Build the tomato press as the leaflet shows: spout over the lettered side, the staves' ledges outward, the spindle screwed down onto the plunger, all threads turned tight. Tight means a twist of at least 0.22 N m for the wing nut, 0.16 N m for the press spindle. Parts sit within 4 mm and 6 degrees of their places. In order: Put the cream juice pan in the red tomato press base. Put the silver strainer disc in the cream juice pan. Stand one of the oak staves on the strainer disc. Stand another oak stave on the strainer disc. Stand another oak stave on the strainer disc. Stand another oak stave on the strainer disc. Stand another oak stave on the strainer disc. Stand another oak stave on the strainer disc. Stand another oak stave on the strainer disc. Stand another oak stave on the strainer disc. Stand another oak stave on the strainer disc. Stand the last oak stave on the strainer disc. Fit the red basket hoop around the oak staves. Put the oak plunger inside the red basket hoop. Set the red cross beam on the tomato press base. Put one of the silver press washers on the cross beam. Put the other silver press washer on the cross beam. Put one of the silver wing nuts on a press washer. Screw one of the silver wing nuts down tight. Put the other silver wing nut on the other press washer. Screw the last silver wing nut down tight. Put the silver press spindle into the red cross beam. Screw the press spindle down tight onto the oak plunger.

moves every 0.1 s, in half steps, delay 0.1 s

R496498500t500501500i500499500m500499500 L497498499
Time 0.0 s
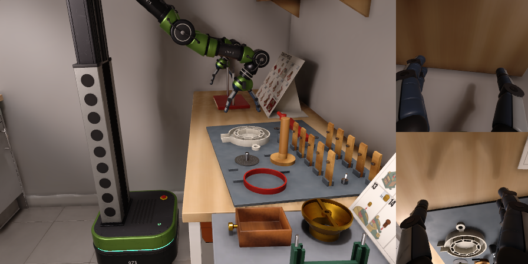C521 R549596581500600500600500502126t500425646i512574647m488574647e485510580 L538596736500600500400500498126t500575645i512426647m488426647e478512710

R503500497500498496500t500509500i500491500m500491500 L502500499501500497500
R513502495501494491500t500512500i500488500m500488500 L513502499503502492500
R520504485500478485500t500511500i500489500m500489500 L521504493505504487500
R519504473499458483500t500510499i500490499m500490499 L528504484506504484500
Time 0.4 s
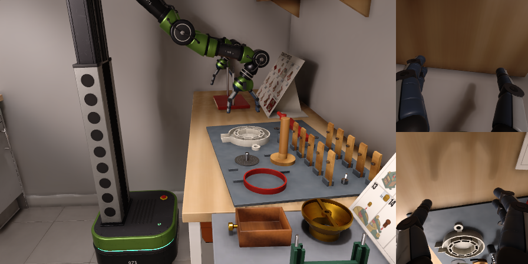C521 R551597581503600500600497504111t500435646i512563647m488563647e485510580 L540597736502600501400502498126t500575645i512426647m488426647e478512710

R506502458500436485500t500511500i500489500m500489500 L536500476515502479500
R489498448499420492500t500511500i500489500m500489500 L544494471525502472500
R477494440497408497500t500512500i500488500m500488500 L543490473537500463500
R471492436494404500500t500511500i500489500m500489500 L538484482543496454500
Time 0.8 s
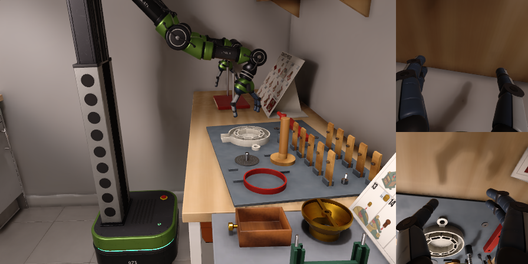C521 R553597574510599503591490541086t500447646i512551647m488551647e480515579 L547597733515598511401515501126t500575645i512426647m488426647e476515706

R469492437494402500500t500511500i500489500m500489500 L515480489545490447500
R469492437494404500500t500511500i500489500m500489500 L487476495539488443500
R470492439494402500500t500509499i500493499m500493499 L453476491533490445500
R469492437492402501500t500503500i500497500m500497500 L421476483526492448500
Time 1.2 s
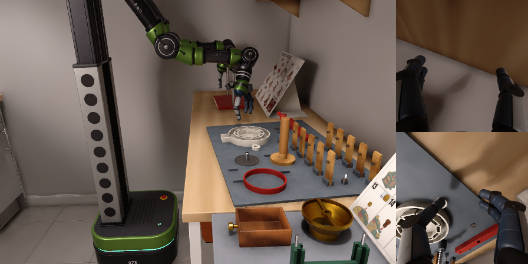C521 R547596562507600506547492588057t500462646i512537647m488537647e466525577 L549593731545581537412548504126t500575645i512426647m488426647e454530695

R469492437492402501500t500507499i500494499m500494499 L392482469518494456500
R469492437494402500500t500516496i500487498m500487498 L369488457508498462500
R469492437494402500500t500500501i500499500m500499500 L353492444499500472500
R469494437494402500500t500495501 L347492436492502480500
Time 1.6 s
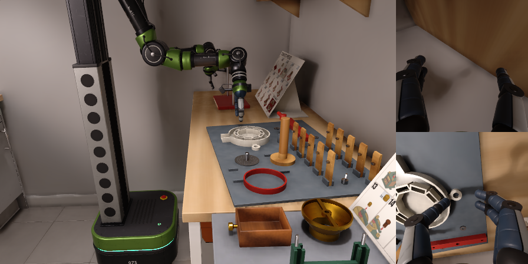C521 R542595551503600505490495599038t500473644i512529645m488529645e453531575 L529590725562565544426566506126t500575645i512426647m488426647e422537689

R470494439494404500500 L346496432485502489500
R470494439494404500500 L347502434480502498500
R473492442493410499500 L346510439479502511500
R477492445495416498500 L346520443479502522500
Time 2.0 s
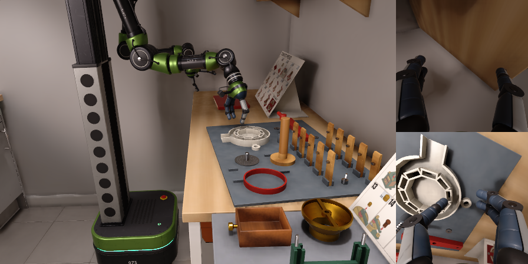C521 R537594540500600503437497578052t500464645i512534646m488534646e443534573 L503590713564568536428569499126t500575645i512426647m488426647e394534687

R481492454495432498500i500501500m500501500 L348524447478506531500
R485494465495448498500 L347524445478508535500
R492496480497468497500 L348518442477512538500
L346510439475516539500
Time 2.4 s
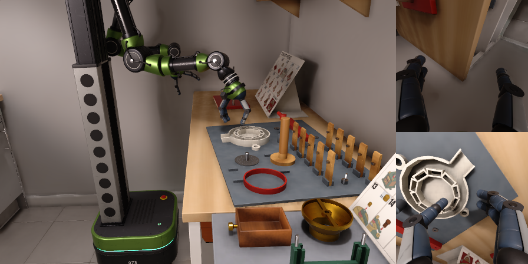C521 R535593534500600500415500552053t500464645i512535646m488535646e439535572 L476594703551582525416554495126t500575645i512426647m488426647e377528687

L352502436472518536500
L357494438471518534500
L380488446475514528500
L409488460481512521500
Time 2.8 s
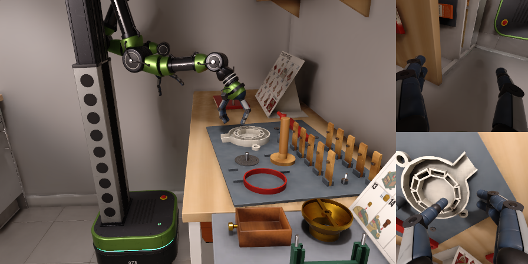C521 R535593533501600500414501550053t500464645i512535646m488535646e438535572 L452594693535593507407536497126t500575645i512426647m488426647e364521688

L443492474488508514500
hold
hold
hold
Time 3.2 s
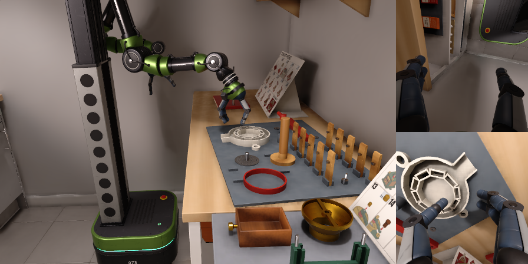C521 R535593533501600500414501551053t500464645i512535646m488535646e438535572 L445593689530595501405530498126t500575645i512426647m488426647e360518688

hold
L498498501
hold
R496498500
L498500501
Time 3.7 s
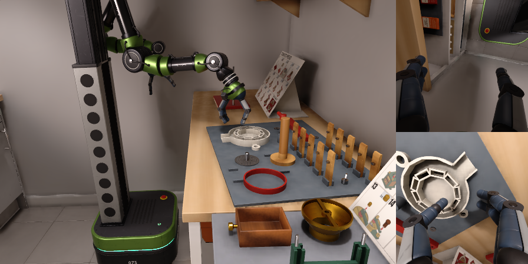C521 R535593533501600500414501551053t500464645i512535646m488535646e438535572 L445593689530595501405530498126t500575645i512426647m488426647e360518688

R496498502
hold
hold
R498498501
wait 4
R500508500
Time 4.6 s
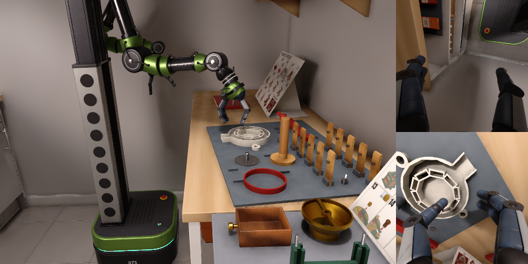C521 R535593533501600500414501551053t500464645i512535646m488535646e438535572 L445593689530595501405530498126t500575645i512426647m488426647e360518688

R500520500499500503500
R501534497
R501544497
R500546500500498500500
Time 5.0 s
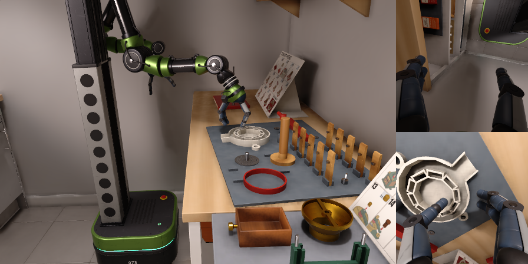C521 R535597533499600500414500551053t500464645i512535646m488535646e439535571 L445593689530595501405530498126t500575645i512426647m488426647e360518688

R498542501
R498530501
R498520501
hold
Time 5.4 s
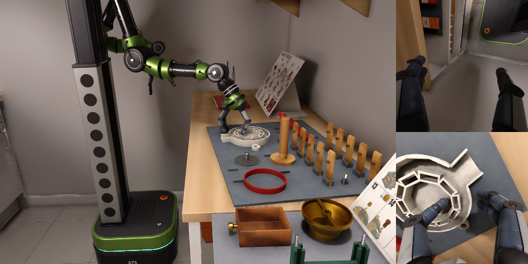C521 R535604533499600500413499550053t500464645i512535646m488535646e440535571 L445593689530595501405530498126t500575645i512426647m488426647e360518688

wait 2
Rt500504500i500496500m500496500
Rt500505500i500495500m500495500
Rt500505500
Rt500505500i500495500m500495500
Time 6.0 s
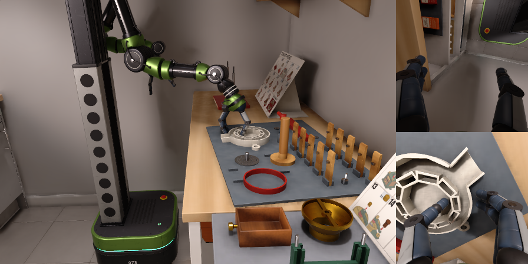C521 R535605533499600500413500550048t500467645i512532646m488532646e440535571 L445593689530595501405530498126t500575645i512426647m488426647e360518688

Rt500505500i500495500m500495500
Rt500505500i500495500m500495500
Rt500505500i500495500m500495500
Rt500499500i500495500m500495500
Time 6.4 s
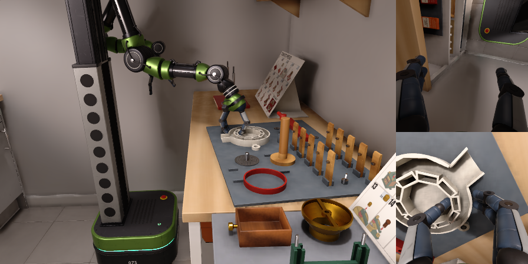C521 R535605533500600500413500550036t500473646i512526646m488526646e440535571 L445593689530595501405530498126t500575645i512426647m488426647e360518688

Rt500499500i500495500m500495500
Rt500507498i500497499m500497499
Rt500521493i500488496m500488496
Rt500532486i500480492m500480492
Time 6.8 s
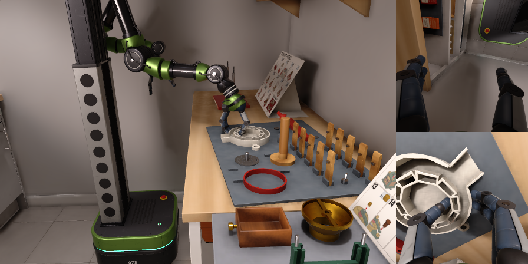C521 R535605533499600500413500550034t500472646i512523647m488524647e440535571 L445593689530595501405530498126t500575645i512426647m488426647e360518688

Rt500533485i500477491m500476491
R498490501i500476491
R497478503
R499456513
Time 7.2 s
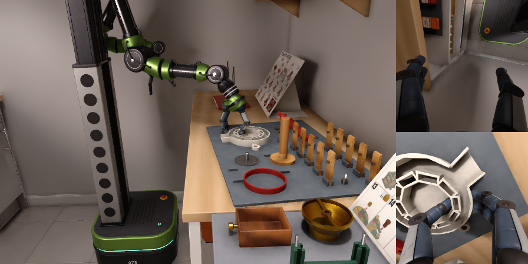C521 R535605533499600500413499550030t500476645i512523646m488523646e440535571 L445593689530595501405530498126t500575645i512426647m488426647e360518688

R502434530m500476491
R504410557
R504390583498500496500
R502380603
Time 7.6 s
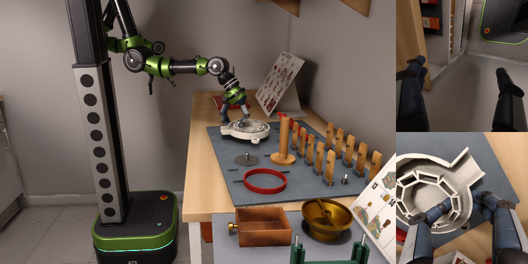C521 R536596537499600500413499550030t500476645i512523646m488523646e439535572 L445593689530595501405530498126t500575645i512426647m488426647e360518688

R502378614496500495500
R501382621
R502384625498502496500
R504386628498502496500
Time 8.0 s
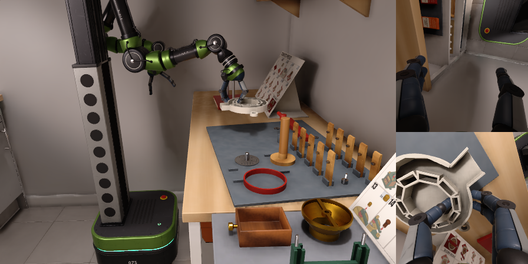C521 R536574558500600499413501550030t500476645i512523646m488523646e437536577 L445593689530595501405530498126t500575645i512426647m488426647e360518688

R503392631498502496500
R503398636
R502404640498502496500
R502412644498502494500
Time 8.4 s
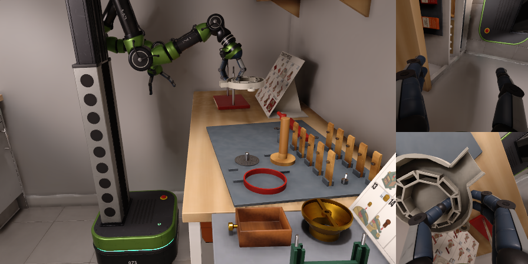C521 R537559578501600498414502551030t500476645i512523646m488523646e441535580 L445593689530595501405530498126t500575645i512426647m488426647e360518688

R502422649
R501432653
R501444658498500496500
R503460662498502494500
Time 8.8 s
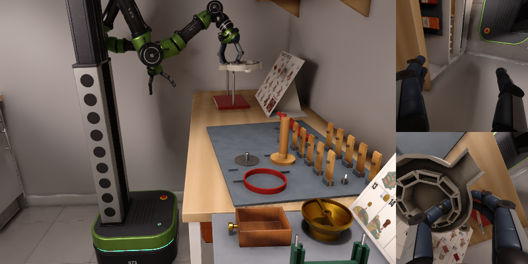C521 R538544606503600497414504552030t500476645i512523646m488523646e452531592 L445593689530595501405530498126t500575645i512426647m488426647e360518688

R503474663
R503490663498502494500
R502502664
R501514662498500494500
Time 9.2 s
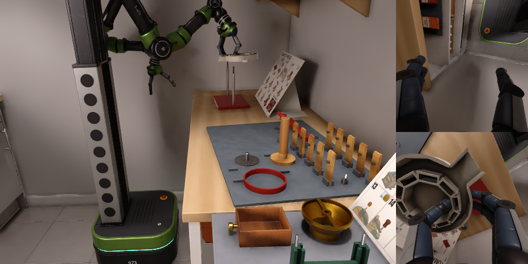C521 R539541631505600496415506552030t500476645i512523646m488523646e457526602 L445593689530595501405530498126t500575645i512426647m488426647e360518688

R500522660
R501530652500500494500
R500532639500502494500
R498526609
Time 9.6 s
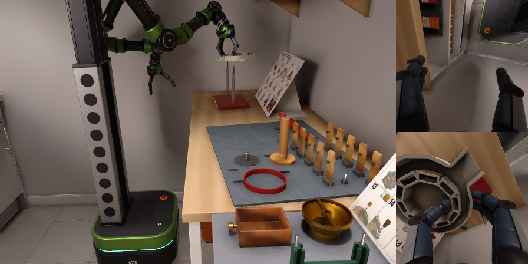C521 R540545659506600495415508553030t500476645i512523646m488523646e461519616 L445593690530595501405530498126t500575645i512426647m488426647e360518688

R497516575
R498506538
hold
hold
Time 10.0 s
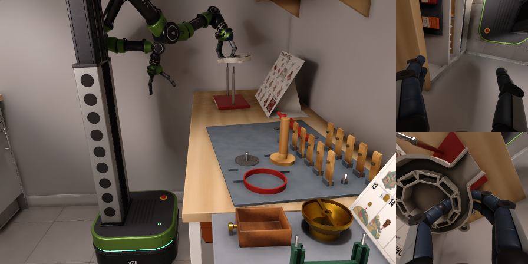C521 R540550675507600495416509553030t500476645i512523646m488523646e463512625 L445593690530595501405530498126t500575645i512426647m488426647e360518688

hold
R497496497498500496500
hold
hold
